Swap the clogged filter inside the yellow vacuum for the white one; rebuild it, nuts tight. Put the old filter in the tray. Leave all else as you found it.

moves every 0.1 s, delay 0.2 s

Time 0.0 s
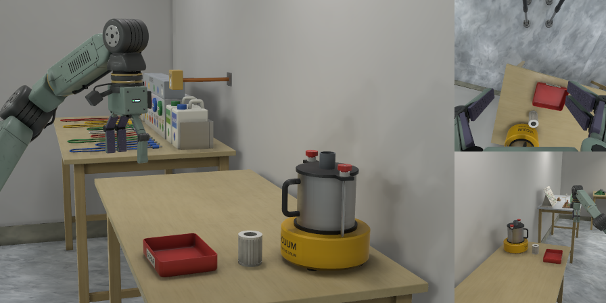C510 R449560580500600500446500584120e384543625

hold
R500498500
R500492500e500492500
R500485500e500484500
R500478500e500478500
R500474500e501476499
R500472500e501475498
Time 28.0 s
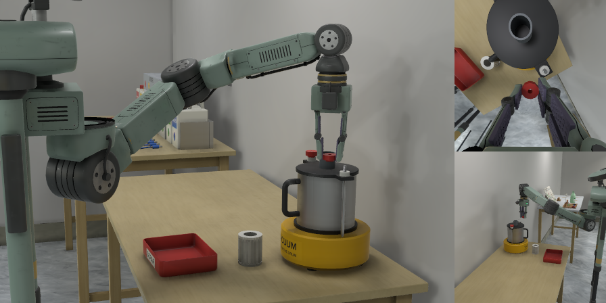C510 R554565607500600501590500457029e473529639

R471526486499555501500
R472526485500555500500e486517515
R472526485500556501500e485515514
R472526485500556501500e485509511
R472526485499555501500e486510510
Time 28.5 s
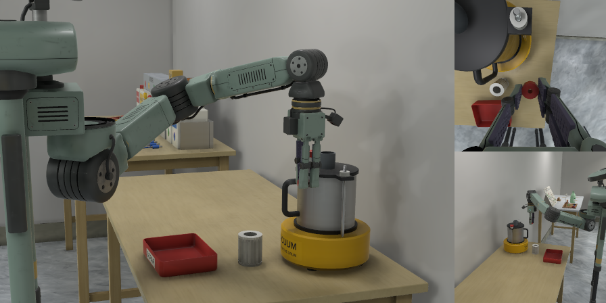C510 R539578600501600501514501401029e466539648

R472526486499554501500e489516510
R472525485499556500500e487511509
R472525485500556500500e489510507
R471526485500556501500
R472527486500556501500
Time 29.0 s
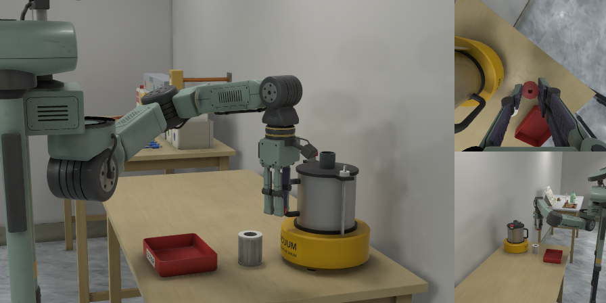C510 R527590593501600500432500427029e461544652

R473527487500555501500
R474529487500555501500
R478531488499555501500
R482534490499555500500
R485535492500554500500
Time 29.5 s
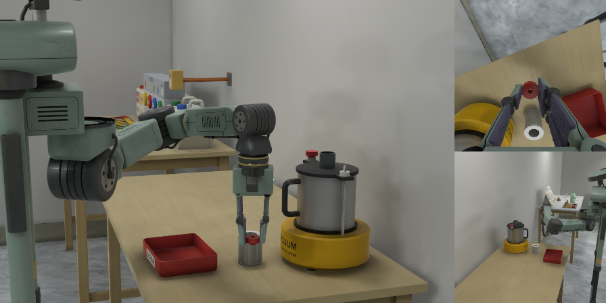C510 R512605586500600501401500517029e458556656

R489536495500553500500
R493535496500550500500
R496528498500538500500
R498520500500525500500
R500514500500513500500
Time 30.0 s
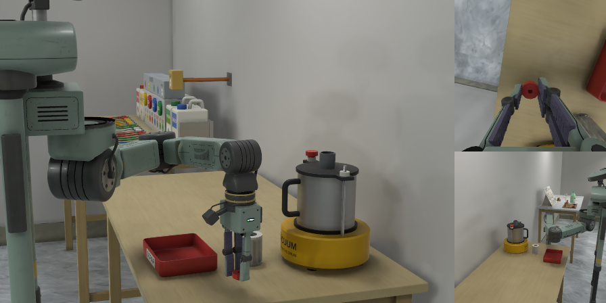C510 R506624582500600500459500591029e456572657

R501510500
R500505500
R500502500500500500515
hold
R500500500
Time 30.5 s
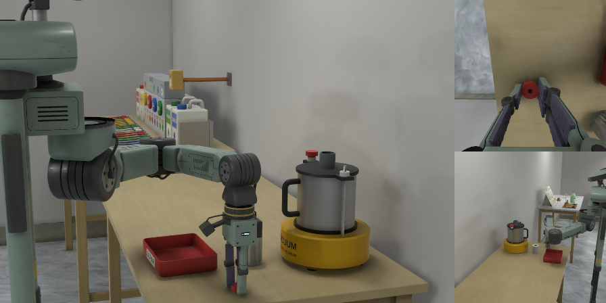C510 R506629583500600500470500595029e455574657

hold
hold
hold
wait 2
R500492500
R500483500e502494500
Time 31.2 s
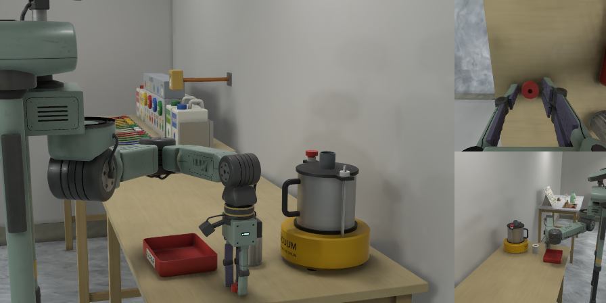C510 R506629583500600500470500595044e455575657

R502469501e503486500
R506458503500500500492e504473500
R513449507e504461499
R519450510e502450496
R528453514e504456494
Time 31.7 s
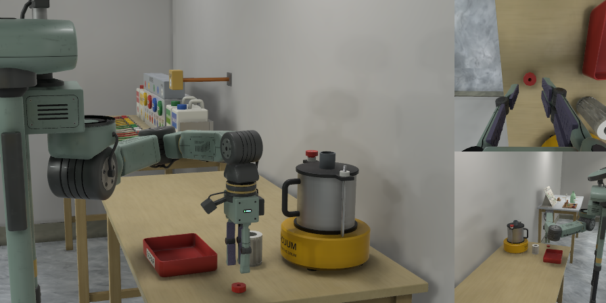C510 R508614583500600500470500595040e456568657

R534457517e505459491
R539460520e507462489
R541462521e511470488
R541464521
R542464521
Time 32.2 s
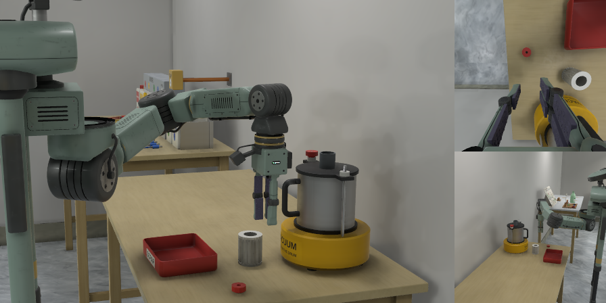C510 R524591592500600500470500595036e459546653

R541465521
R542464522
R541465522
R542464522
R540467521
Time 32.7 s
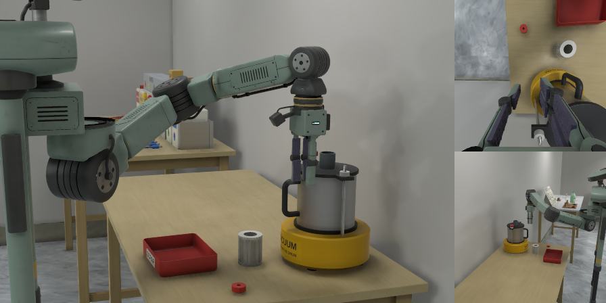C510 R545572603499600499470500595036e469538646

R538470520
R533483517
R525500513
R515513508
R507517504
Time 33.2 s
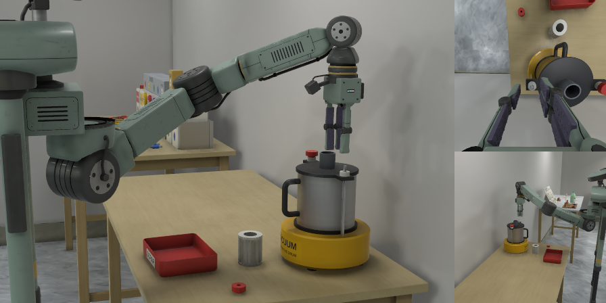C510 R564558612499600499470501595036e482531634

R501513501
hold
hold
hold
R500505500
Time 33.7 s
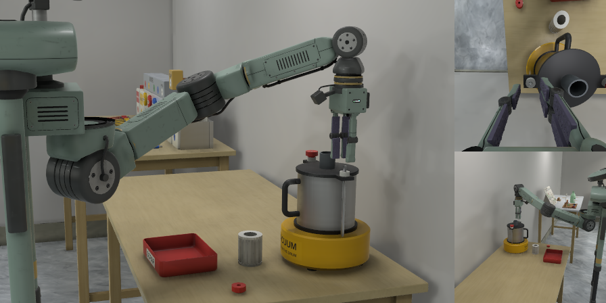C510 R566563614500600500470500595036e484534633

R500510500
R501515501
R501517501
R500516500
R499512500
R500506500
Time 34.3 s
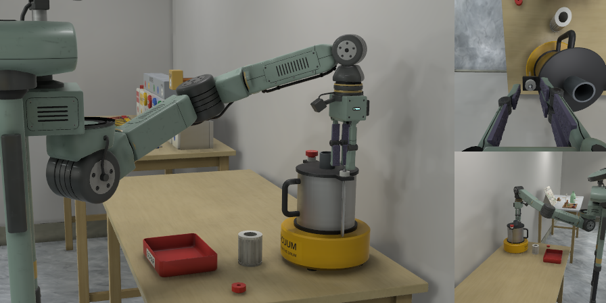C510 R567570614500600500470500595036e483537636

hold
hold
R500500500500500500477
hold
hold
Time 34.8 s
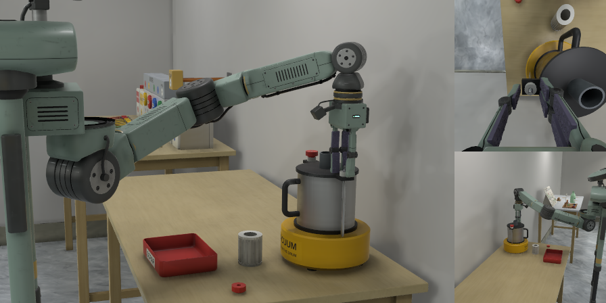C510 R567572614500600500470500595036e483538636

hold
hold
hold
hold
hold
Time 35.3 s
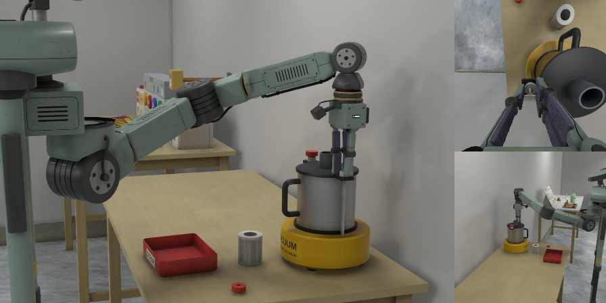C510 R567572614500600500470500595020e483538636

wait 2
R500494500
R500487500
R500480500
R499476500
R497469501
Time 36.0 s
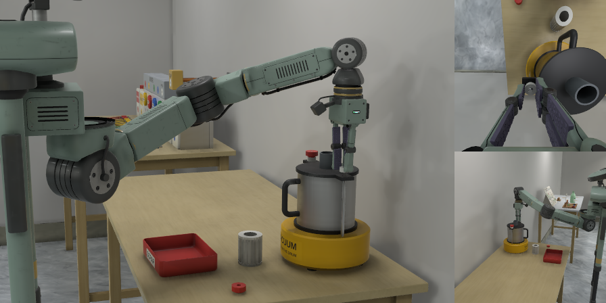C510 R566569614500600500470500595019e483537635

R494465504
R485471510
R475483517
R466502523
R460517527
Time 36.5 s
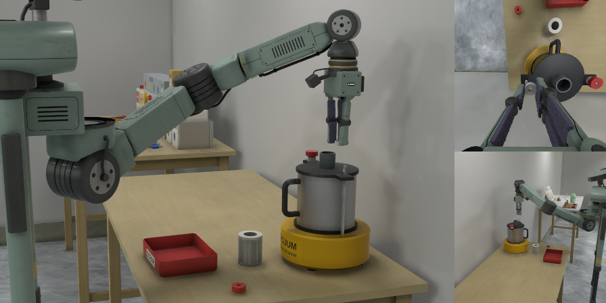C510 R562554616500600500470500595019e482529633

R458527528499499501500
R457529529499498501500
R457530529500496501500
R458529528500494501500e449508521
R459530529500493501500e447501515
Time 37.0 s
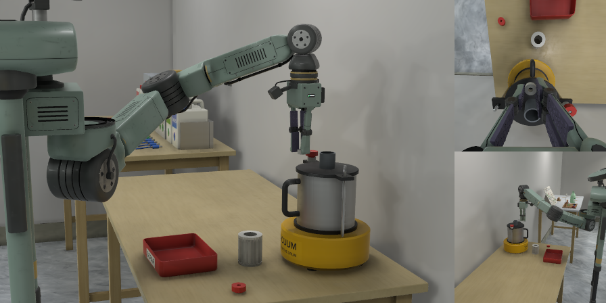C510 R542564630501600500468500595019e462535648

R460529530499493501500e449504512
R461530532499493500500
R464529533500493500500
R465529535500493500500
R467529536500493501500
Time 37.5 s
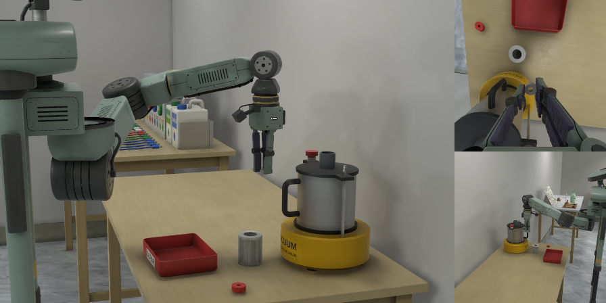C510 R521579646501600500457500590019e436539657

R469530539500493501500
R471530541501493500500
R472529542501493500500
R473528541500493500500
R473529542500493500500
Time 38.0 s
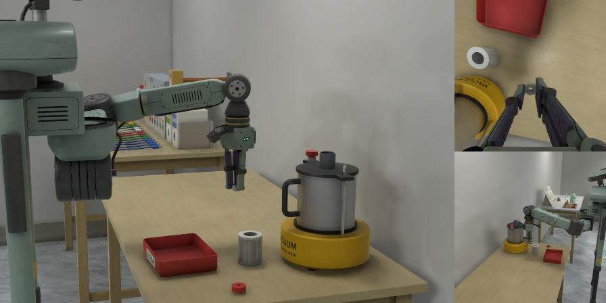C510 R504595665500600500446500584019e417549659

R473530543500493500500
R474529542501493500500
R474530540501493500500
R477535535501493500500
R482540528501494500500
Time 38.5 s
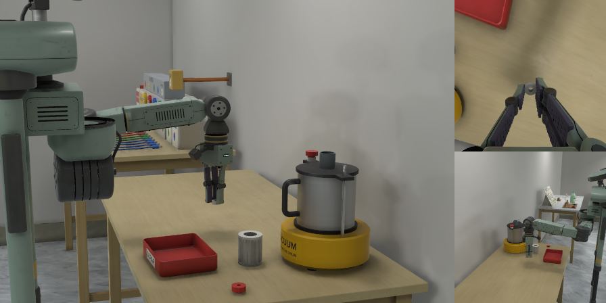C510 R491610687500600499436501577019e406558658

R490537516501495501500
R496527506
R500518501500498500500
R500512500
R500506500
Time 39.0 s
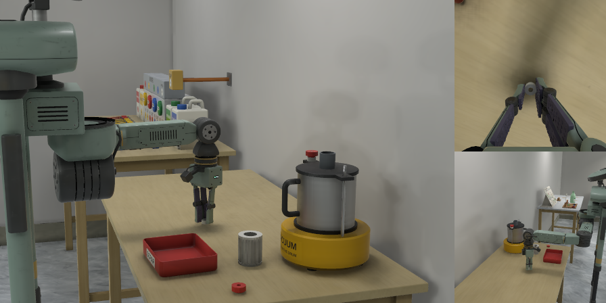C510 R484626697500600500430500571019e403566658

R500501500501500500516
hold
hold
hold
hold
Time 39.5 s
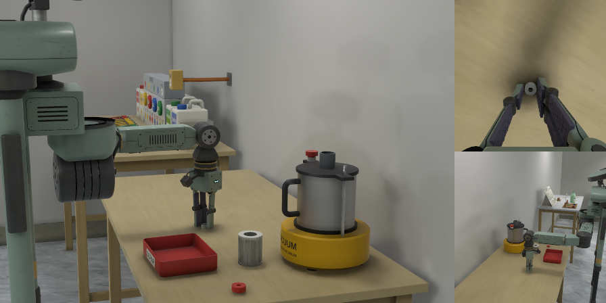C510 R484629697500600500429500570028e403568658

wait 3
R500493500
R501483500500500500508
R503468499
R507456496500499500500
R514450492500498500500
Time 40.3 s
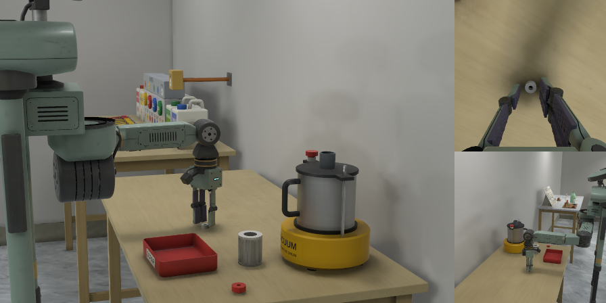C510 R484626697500600500429500570036e403566658

R521450487499497500500
R529456483
R535459480500498500500
R539463477500498500500
R540465476500498500500
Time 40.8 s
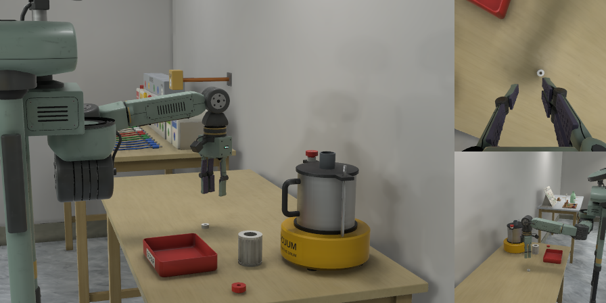C510 R493602692500600500427500568044e410554659

R541466476500498500500
R541466476500498500500
R541465475500498500500
R541465476500498500500
R541466476500498500500
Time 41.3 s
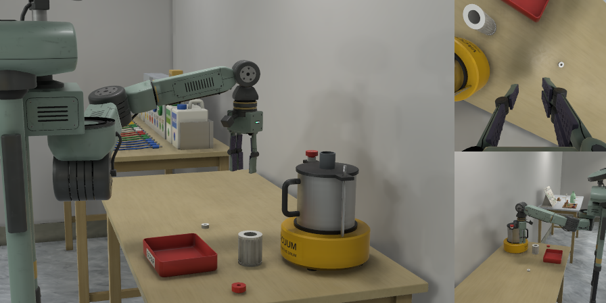C510 R513584680500600500424500565044e428543658

R540467477500498500500
R541465476500498499500
R540465476500498499500
R540467476500498500500
R538472478501498500500
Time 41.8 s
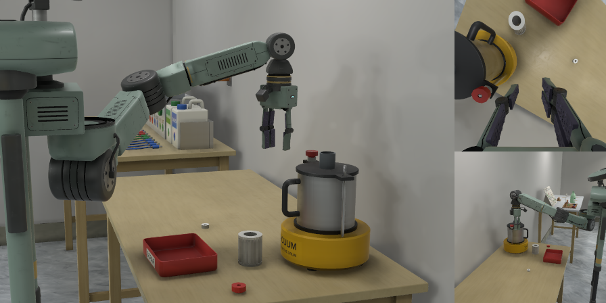C510 R534566668500600500422500563044e450534652

R532486481501498500500
R522501487
R512513493500499499500
R506516497
R501511500
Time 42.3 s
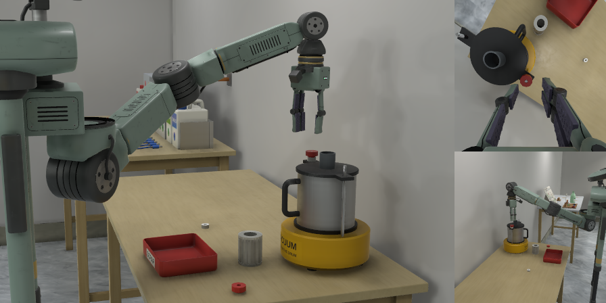C510 R552556657499600500420499560044e470529641

R500504500500500500500
R500500500
hold
R500501500
R500506500
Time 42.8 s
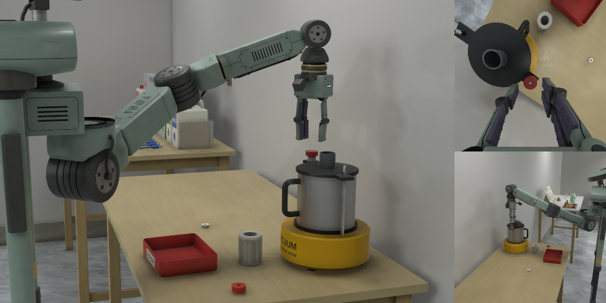C510 R553560657500600500420500559044e470530642

R500512500
R500517500
R500519501
R500517501
R500513500
